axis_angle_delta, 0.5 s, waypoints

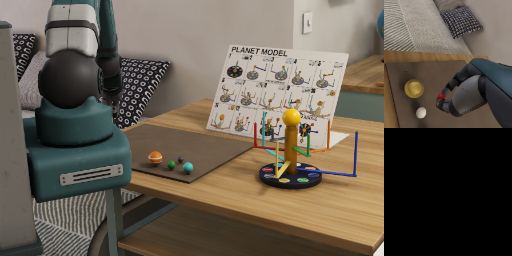R 278 503 911, 0 1 -100, 43 90 0, 3, tips 15 33 124, 17 58 125, 6 44 63. Base. Camera -169 -1032 1372, 40 87 -29, 91 -42 -3

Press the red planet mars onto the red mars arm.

position: 8.7 -9.4 2.6; rotation: -0.02 0.02 -1.00 13.2; gripper: 0.0; thumb: 0.1 0.9 -0.2; index: 0.1 -0.9 -0.3; middle: 0.0 0.0 -0.1
base: 0.0 0.0 0.0
